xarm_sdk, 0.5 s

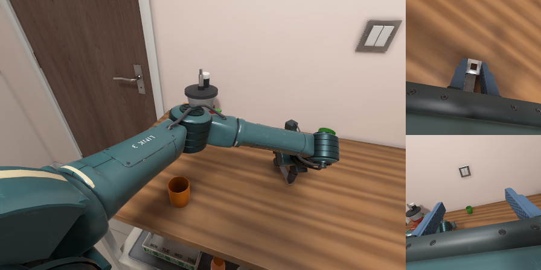R 368 -262 478, 97 24 -7, 24 -97 1, 110. L 631 98 37, 51 39 -77, 61 -79 0, 24. Base. Head 34 34. Camera 102 50 460, 68 47 -56, 57 -82 0
right.set_servo_cartesian([367.8, -262.2, 478.2, 174.6, -86.0, 19.5])
right.set_gripper_position(850)
left.set_servo_cartesian([631.4, 98.3, 36.9, 180.0, -40.0, 37.8])
left.set_gripper_position(183)
base.move(0.0, 0.0, 0.0)
head.move(34.4, 34.4)

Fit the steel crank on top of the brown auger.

right.set_servo_cartesian([367.5, -262.0, 478.3, 174.4, -86.0, 19.8])
left.set_servo_cartesian([643.9, 180.0, 107.5, 179.9, -40.1, 32.1])
left.set_gripper_position(0)
